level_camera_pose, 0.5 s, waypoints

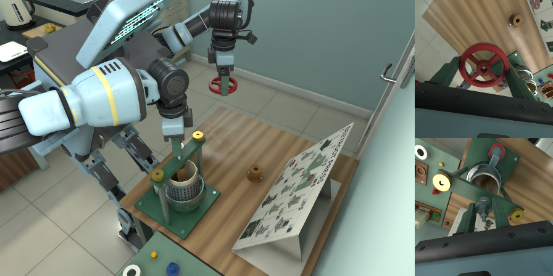R -91 536 526, 0 100 0, -7 0 100, 31. L 36 497 761, 0 100 0, 6 0 -100, 88. Base. Camera 1578, -2 69 72, 100 3 0
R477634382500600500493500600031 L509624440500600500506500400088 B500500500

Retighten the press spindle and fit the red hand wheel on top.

R477634382500600500588500548000 L509624440500600500506500400079
